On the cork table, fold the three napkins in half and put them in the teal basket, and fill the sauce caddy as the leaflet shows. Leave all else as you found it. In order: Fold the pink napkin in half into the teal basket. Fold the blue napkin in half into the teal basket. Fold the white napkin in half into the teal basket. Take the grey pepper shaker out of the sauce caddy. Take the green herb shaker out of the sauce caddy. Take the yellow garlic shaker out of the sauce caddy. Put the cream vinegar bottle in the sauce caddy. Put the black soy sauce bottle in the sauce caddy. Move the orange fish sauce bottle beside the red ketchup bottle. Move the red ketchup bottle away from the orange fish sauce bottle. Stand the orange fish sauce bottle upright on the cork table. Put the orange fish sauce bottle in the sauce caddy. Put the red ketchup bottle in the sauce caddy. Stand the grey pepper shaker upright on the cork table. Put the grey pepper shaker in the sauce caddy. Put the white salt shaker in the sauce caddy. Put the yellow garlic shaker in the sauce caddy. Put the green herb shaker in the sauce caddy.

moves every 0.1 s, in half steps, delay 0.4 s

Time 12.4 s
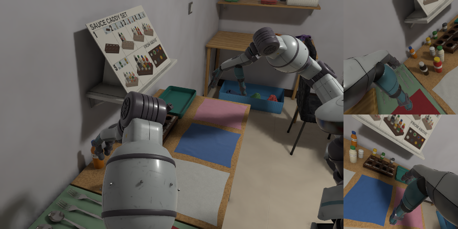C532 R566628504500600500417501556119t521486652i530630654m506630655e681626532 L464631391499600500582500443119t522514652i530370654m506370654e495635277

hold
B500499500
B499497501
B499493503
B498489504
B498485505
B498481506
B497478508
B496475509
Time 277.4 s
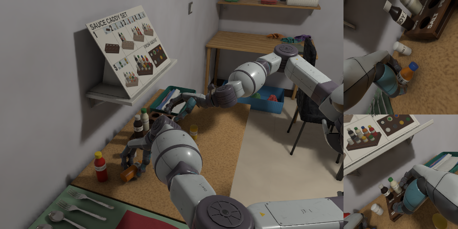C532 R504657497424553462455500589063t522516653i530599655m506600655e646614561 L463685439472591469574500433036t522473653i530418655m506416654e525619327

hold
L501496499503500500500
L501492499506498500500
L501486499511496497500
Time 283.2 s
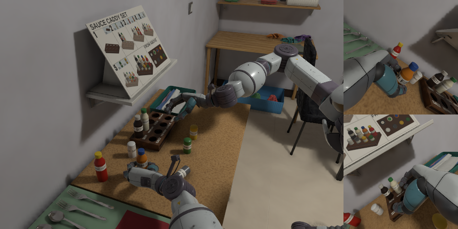C532 R504657497424553462455500589063t522516653i530599655m506600655e646614561 L472678435489542590599501512036t521473653i529418655m506416654e545661282

hold
hold
hold
hold
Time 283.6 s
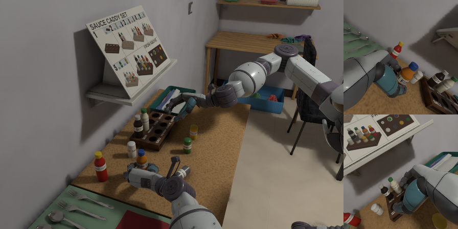C532 R504657497424553462455500589063t522516653i530599655m506600655e646614561 L472678435489542590599501512036t521473653i529418655m506416654e545661282

hold
Lt502486497
Lt501493499i500504499m500502499
Lt499500500i500499500m500499500
Lt500501500
Lm500499500
Lt500501500i500499500m500499500
Lt500501500i500498500m500498500
Lt500505500i500494500m500495500
Lt500509500i500488500m500491501
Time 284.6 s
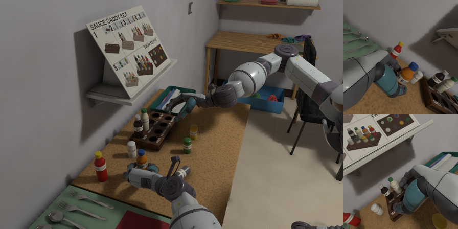C532 R504657497424553462455500589063t522516653i530599655m506600655e646614561 L472678435489542590599501512040t521475653i529416655m505414654e545661282

Lt500510500i500487500m500489501
Li500490499m500491500
Lt501502500i500495500
hold
Lm500499500
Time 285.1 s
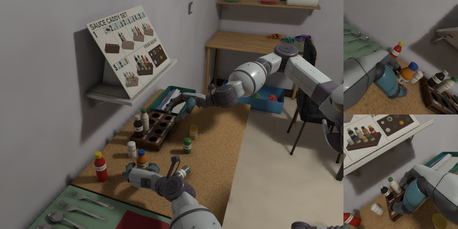C532 R504657497424553462455500589063t522516653i530599655m506600655e646614561 L472678435489542590599501512057t521483653i530405655m505405654e545661283

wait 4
L500498492
L501494482
R500500497 L504488463
R500500494 L507482447
R499500486 L508474434499500499500
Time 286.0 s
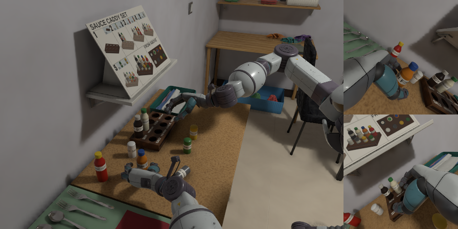C532 R504657497424553462455500589063t522516653i530599655m506600655e646614561 L472678435489542590599501512064t522485653i530400655m505400654e546661282

R499498477 L508466429494502497500
R499500472 L508460426491502498500e538444446
R500500467 L508460426491500498500e540446450
R498502460 L508458429490500499500
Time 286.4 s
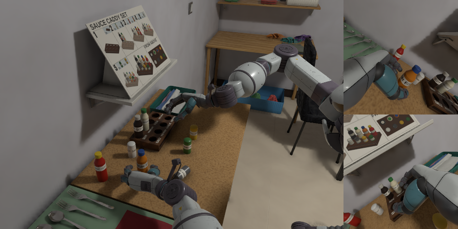C532 R504657496424553462455500589063t522516653i530599655m506600655e645614561 L473675425489543590599501512064t522485653i530400655m505400654e551657274

R495502452 L507460430490502499500
R491508441e448494477 L505462432489502498500
R488510430e442488475 L502464435489502498500
R485510421e432492468 L503464438489500498500
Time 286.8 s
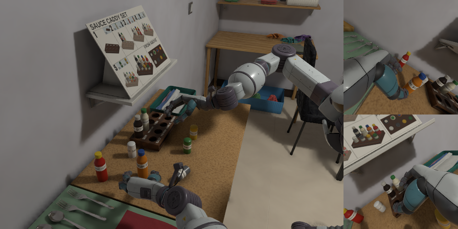C532 R504657490424553462455500589063t522516653i530599655m506600655e640613559 L475668412489547588599500512064t522485653i530400655m505400654e559647264

R485510419e429496465 L503464438489500498500
R486514417e427496461 L503464438487500499500
R483512417e426492454 L503464438487502499500
R481516420e425498451 L503468440489500498500
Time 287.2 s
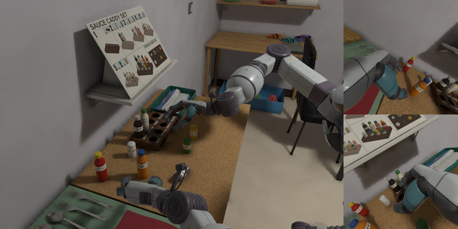C532 R502658478424553462455500589063t522516653i530599655m506600655e629611554 L476661398490554584599500511064t522485653i530400655m505400654e567642256

R475516423e428502451 L501468442489500498500
R466524434e431510451 L499470450490500499500
R456532444e435514452 L499478456493500499500
R450532454499500501500e444518457 L498482466496500499500
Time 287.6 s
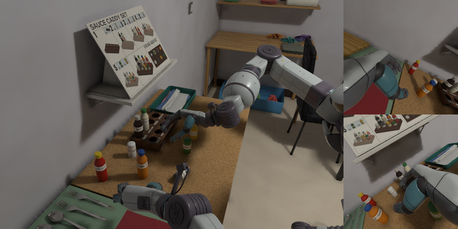C532 R499661461424553462455500589063t522516653i530599655m506600655e614611545 L477654385491561579599500511064t522485653i530400655m505400654e575638251

R454528464 L497486470496500499500
R469522475 L499490480
R482512484 L499494489
R490506493 L501496496
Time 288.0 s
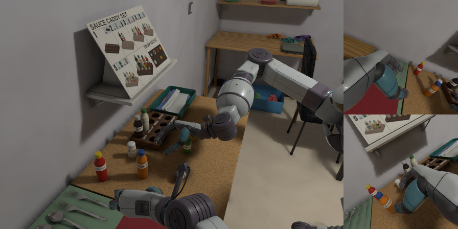C532 R491666448424553462455500589063t522516653i530599655m506600655e600613535 L477649375491565575599500512064t522485653i530400655m505400654e579637248

R497502497
L500500500
hold
hold
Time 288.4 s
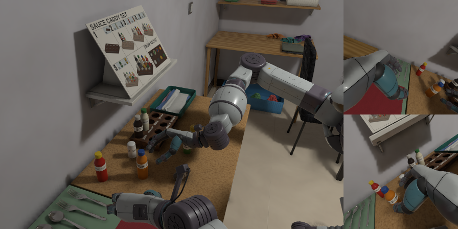C532 R485670443424553462455500590063t522516653i530599655m506600655e595616531 L476647371492567574599499512064t522485653i530400655m505400654e581636247

R497500500
R494502497
R487506494
R481508491
R475510488
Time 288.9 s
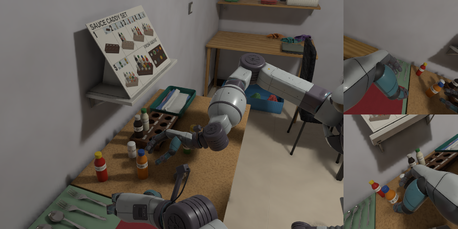C532 R484670443424553462455500590063t522516653i530599655m506600655e595616531 L476647371492567574599500512064t522485653i530400655m505400654e581636247

R474512487
R472512486500498500500
R474512487
R477510487
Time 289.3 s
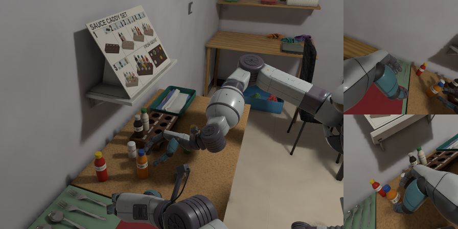C532 R480672441424553462455500589063t522516653i530599655m506600655e593617529 L476647371492567574599499512064t522485653i530400655m505400654e581636247

R481510488e483500480
R484506494e491498489
R490502496
hold
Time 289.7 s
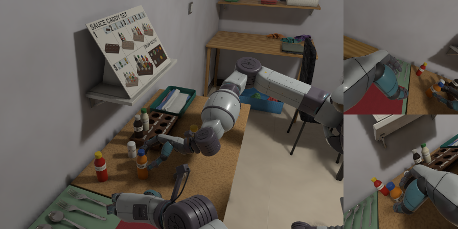C532 R475674438424553461455500589063t522516653i530599655m506600655e589619525 L476647371492567574599500512064t522485653i530400655m505400654e581636247

hold
R500500500
hold
Rt500503501i500498500m500498500
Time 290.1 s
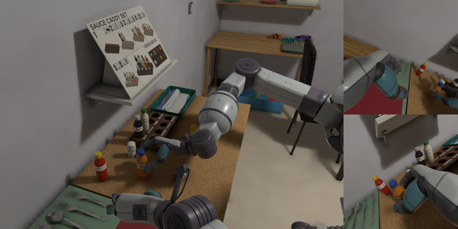C532 R473675438424553462455500589063t522516653i530599655m506600655e588619523 L476647371492567574599500512064t522485653i530400655m505400654e581636247

Rt500506501i500495500m500495500
Rt500506500m500495500
Rt500505500i500495500m500495500
Rt499504500i500494500m500495500
Rt499503500i500494500m500495500
Rt500504500i500494500m500495500
Rt500505500i500494500m500495500
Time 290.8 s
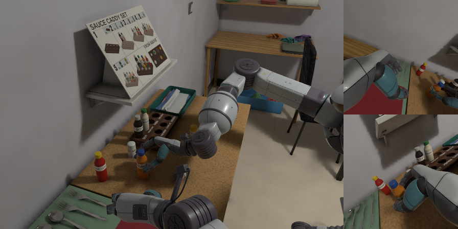C532 R473675438424553462455500589053t522522653i530595655m506595655e588619523 L476647371492567574599500512064t522485653i530400655m505400654e581636247

Ri500494500m500495500
Rt500505500i500494500m500495500
Rt500503499i500497499m500499499
Rt501509498i500495498m500498499
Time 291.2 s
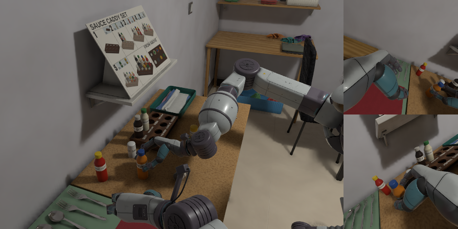C532 R473675438424553462455500589041t521527653i530587655m506588655e588619523 L476647371492567574599499512064t522485653i530400655m505400654e581636247

Rt501514497i500492498m500497499
Rt501515497i500491498m500496499
Ri500490498m500495499
Rt501514497m500494498
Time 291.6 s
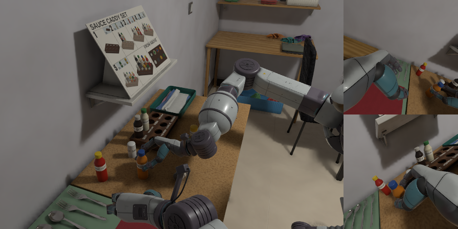C532 R473675438424553462455500589038t521527654i530584655m506586655e588619523 L476647371492567574599500512064t522485653i530400655m505400654e581636247

hold
hold
hold
hold
hold
